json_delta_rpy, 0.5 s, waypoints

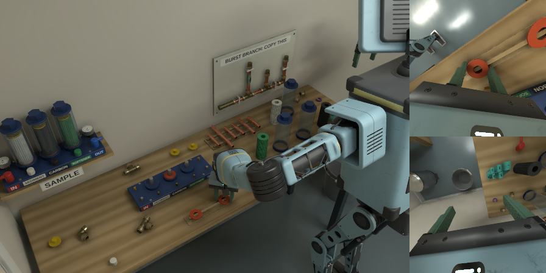R 402 -331 272, 0 1 -100, 0 100 1, 110. L 260 547 23, -1 1 -100, 71 71 0, 47. Base. Camera -506 1095 1190, 64 -39 -67, -54 -84 -2

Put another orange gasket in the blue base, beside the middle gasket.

{"left": {"position": {"x": 16.1, "y": 3.1, "z": 37.8}, "rotation": {"roll": -0.4, "pitch": -0.4, "yaw": 1.0}, "grip": 0.39}, "base": {"forward": -0.2, "left": 0.1, "turn_left": 0.0}}
